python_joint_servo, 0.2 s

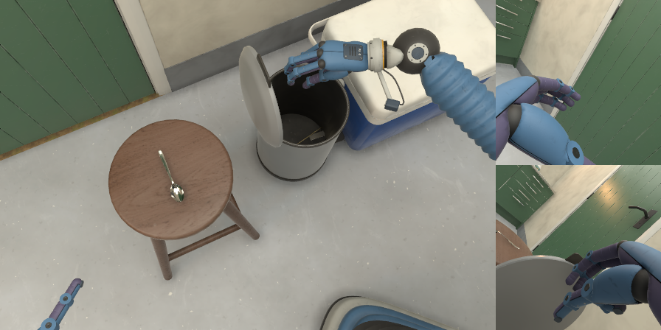R joints -8 20 32 111 79 -49 -55, 563 -554 574, 58 17 -80, 75 27 60, 32, tips 15 18 145, 24 65 142, 6 65 142, -9 31 70. L joints 30 17 -26 104 19 -37 85, 825 9 734, 40 -87 -29, -91 -40 -3, 116, tips 15 27 139, 23 -111 142, 6 -111 142, -11 -111 137. Torso joints 233. Camera 512 -94 1395, 11 -28 -95, -94 -35 0
right.servo_j([-0.142, 0.354, 0.560, 1.936, 1.387, -0.850, -0.960])
right.gripper.move(0.032)
right.move_thumb(0.015, 0.018, 0.145)
right.move_index(0.024, 0.065, 0.142)
right.move_middle(0.006, 0.065, 0.142)
right.move_ring(-0.009, 0.031, 0.070)
left.servo_j([0.529, 0.295, -0.461, 1.811, 0.338, -0.643, 1.487])
left.gripper.move(0.116)
left.move_thumb(0.015, 0.027, 0.139)
left.move_index(0.023, -0.111, 0.142)
left.move_middle(0.006, -0.111, 0.142)
left.move_ring(-0.011, -0.111, 0.137)
torso.move(0.233)

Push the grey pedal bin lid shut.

right.servo_j([-0.139, 0.350, 0.557, 1.998, 1.344, -0.823, -1.043])
right.move_thumb(0.015, 0.018, 0.144)
left.servo_j([0.529, 0.295, -0.461, 1.812, 0.338, -0.644, 1.487])
